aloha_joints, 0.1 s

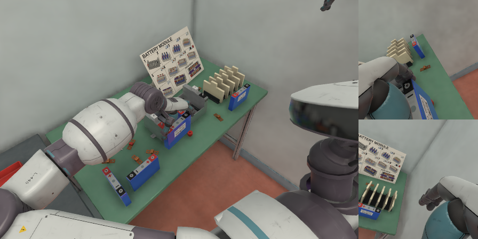R joints 45 88 34 112 94 -104 22, 477 -544 546, 0 0 -100, 100 0 0, 119, tips 21 -13 152, 30 130 154, 6 130 155. L joints 119 56 -92 124 92 -51 -3, 587 73 196, 0 -1 -100, -34 94 -1, 119, tips 22 25 145, 31 -139 148, 7 -138 150. Torso joints 437. Base. Camera 101 331 850, 58 -32 -75, -50 -87 -2
[2.076, 0.975, -1.607, 2.163, 1.613, -0.898, -0.048, 1.00, 0.022, 0.025, 0.145, 0.031, -0.139, 0.148, 0.007, -0.138, 0.150, 0.783, 1.540, 0.596, 1.954, 1.640, -1.818, 0.377, 1.00, 0.021, -0.013, 0.152, 0.030, 0.130, 0.154, 0.006, 0.130, 0.155, 0.437, 0.000, 0.000, 0.000]

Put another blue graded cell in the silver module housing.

[2.132, 0.926, -1.601, 2.152, 1.513, -0.932, 0.204, 1.00, 0.020, 0.003, 0.151, 0.029, -0.121, 0.153, 0.006, -0.126, 0.152, 0.785, 1.539, 0.597, 1.954, 1.640, -1.820, 0.377, 1.00, 0.021, -0.013, 0.152, 0.030, 0.130, 0.154, 0.006, 0.130, 0.155, 0.437, 0.000, 0.000, 0.000]
